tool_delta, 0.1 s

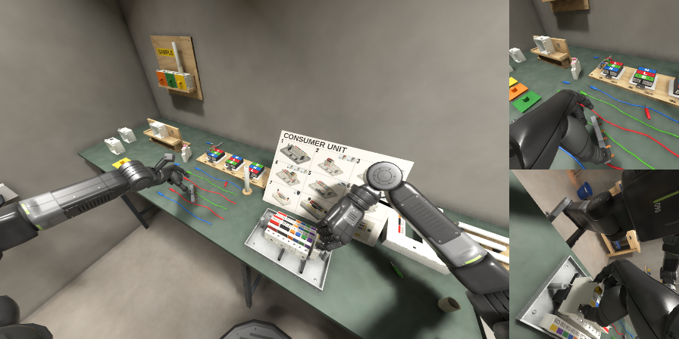R 193 462 247, -36 91 21, -51 0 -86, 25, tips 14 20 124, 15 75 126, 6 45 63, -10 43 56, -22 42 51. L -280 495 502, 47 87 17, 34 0 -94, 55, tips 15 1 124, 15 -94 125, 7 -43 74, -10 -40 66, -21 -39 59. Base. Head 10 39. Camera 575, 0 65 76, 100 0 0

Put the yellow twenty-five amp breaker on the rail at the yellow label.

R496499501500501500485t501516497i502484497m500500500r500499500l500500500 L500500500500500500501t500500500i500500500m500500499r500500500l500500500 B500500500 E500500
